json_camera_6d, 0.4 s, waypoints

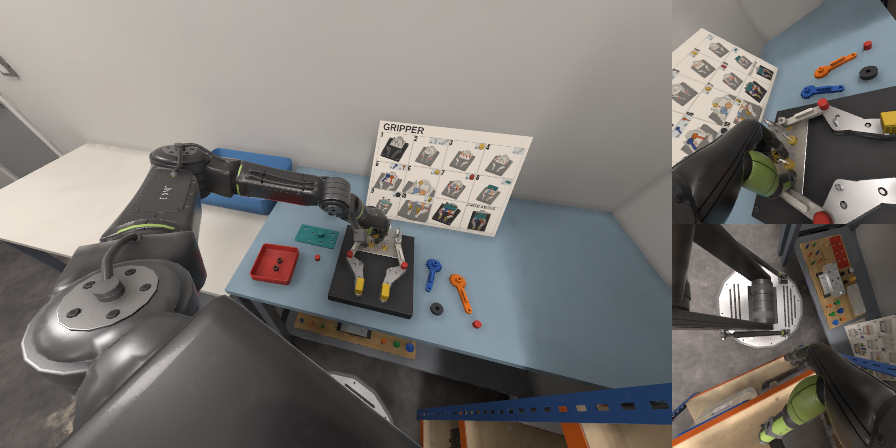R 201 612 354, 18 97 16, -23 -12 97, 96, tips 15 -12 123, 21 106 124, 4 106 125, -13 107 122, -28 104 102. L 102 52 643, 0 66 75, -94 25 -21, 10, tips 15 -29 124, 16 -65 125, 6 -43 68, -10 -41 62, -21 -39 56. Base. Head 33 49. Camera 1424, 0 -65 -76
{"right": {"position": [0.201, 0.612, 0.354], "rotation": [-0.956, 0.207, -0.205, -0.233, -0.119, 0.965], "gripper": 0.096, "thumb": [0.015, -0.012, 0.123], "index": [0.021, 0.106, 0.124], "middle": [0.004, 0.106, 0.125], "ring": [-0.013, 0.107, 0.122], "little": [-0.028, 0.104, 0.102]}, "left": {"position": [0.102, 0.052, 0.643], "rotation": [0.329, 0.711, -0.622, -0.944, 0.250, -0.214], "gripper": 0.010, "thumb": [0.015, -0.029, 0.124], "index": [0.016, -0.065, 0.125], "middle": [0.006, -0.043, 0.068], "ring": [-0.010, -0.041, 0.062], "little": [-0.021, -0.039, 0.056]}, "base": [0.000, 0.000, 0.000], "head": [0.578, 0.857]}

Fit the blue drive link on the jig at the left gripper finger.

{"right": {"position": [0.201, 0.613, 0.354], "rotation": [-0.957, 0.208, -0.205, -0.233, -0.119, 0.965], "gripper": 0.096, "thumb": [0.015, -0.012, 0.123], "index": [0.021, 0.106, 0.124], "middle": [0.004, 0.106, 0.125], "ring": [-0.013, 0.107, 0.122], "little": [-0.028, 0.104, 0.102]}, "left": {"position": [0.102, 0.019, 0.605], "rotation": [0.329, 0.711, -0.622, -0.944, 0.250, -0.214], "gripper": 0.010, "thumb": [0.016, -0.029, 0.124], "index": [0.015, -0.064, 0.125], "middle": [0.006, -0.043, 0.072], "ring": [-0.010, -0.041, 0.065], "little": [-0.022, -0.039, 0.060]}, "base": [0.000, 0.000, 0.000], "head": [0.577, 0.856]}
